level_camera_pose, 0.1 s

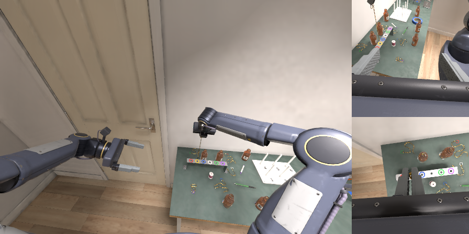R 154 482 511, 8 87 48, 99 -1 -15, 4. L -155 421 309, 91 40 6, 10 -7 -99, 110. Base. Camera 1608, 0 57 82, 100 0 0
R539621378508587548599499485004 L461605327591540506510493401110 B500500500

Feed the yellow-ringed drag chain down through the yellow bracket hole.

R538621377508587548599499485000
